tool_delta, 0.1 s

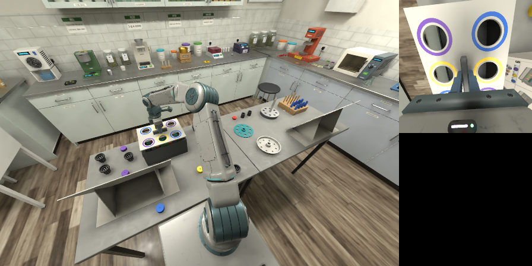R -252 592 613, 0 100 0, 41 0 -91, 14. Base. Camera 1623, 0 71 71, 100 0 0

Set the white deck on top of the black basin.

R500500501500500500493 B500500500
